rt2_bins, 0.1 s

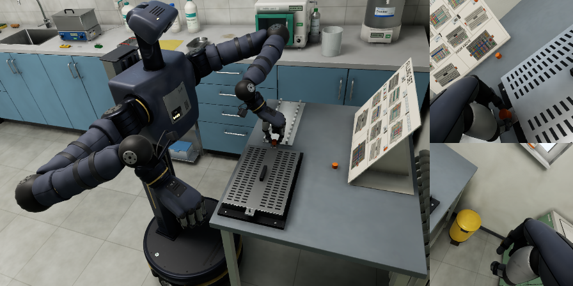R 459 -401 1083, 0 0 -100, 100 0 0, 5, tips 15 33 124, 16 61 125, 6 44 74, -10 40 66, -21 39 59. L 444 117 943, 0 0 -100, -98 -18 0, 4, tips 15 -33 125, 15 -61 126, 6 -44 65, -10 -42 58, -21 -41 52. Base. Camera 834 -765 1707, -48 63 -61, 85 52 -13

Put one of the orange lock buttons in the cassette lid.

0 128 128 128 128 128 128 242 128 128 128 128 128 128 128 128 128 128 128 128 128 128 128 128 128 127 128 128 128 255 128 128 128 128 128 128 128 128 128 128 128 128 128 128 128 128 128 128
